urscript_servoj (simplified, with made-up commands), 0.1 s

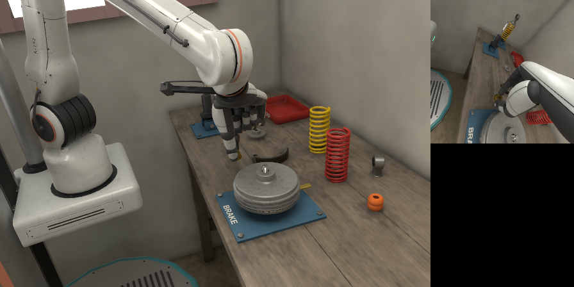R joints 49 7 117 14 87 -150, 413 -204 112, 3 3 -100, 54 84 4, 6, tips 22 46 176, 22 84 178, 10 63 89, -15 60 80, -31 60 72. Torso joints 427. Base. Camera 138 -856 497, 29 84 -46, 92 -38 -11
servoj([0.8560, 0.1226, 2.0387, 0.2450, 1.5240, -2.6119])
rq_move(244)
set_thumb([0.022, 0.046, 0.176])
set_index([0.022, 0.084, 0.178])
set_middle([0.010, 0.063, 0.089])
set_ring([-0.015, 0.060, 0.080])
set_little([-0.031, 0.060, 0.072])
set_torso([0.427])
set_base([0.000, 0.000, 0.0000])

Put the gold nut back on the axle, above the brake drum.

servoj([0.8803, 0.2289, 1.8376, 0.0944, 1.7223, -2.7236])
rq_move(255)
set_thumb([0.024, 0.060, 0.172])
set_index([0.025, 0.070, 0.173])
set_ring([-0.015, 0.061, 0.080])
